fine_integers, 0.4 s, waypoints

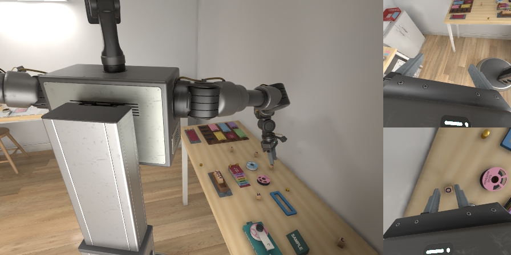R 467 -628 863, -17 -30 -94, -88 48 0, 36. L 309 497 1218, 60 -52 -61, -80 -47 -39, 110. Base. Camera -548 -306 1561, 88 12 -46, 13 -99 1
46692,-62830,86327,14408,-24327,2570,3585,30893,49728,121813,22388,-15710,13482,11000,0,0,0

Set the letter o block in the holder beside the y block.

46675,-62837,82677,14519,-24270,2600,3585,30892,49731,121816,22385,-15712,13484,11000,3,-1,-3
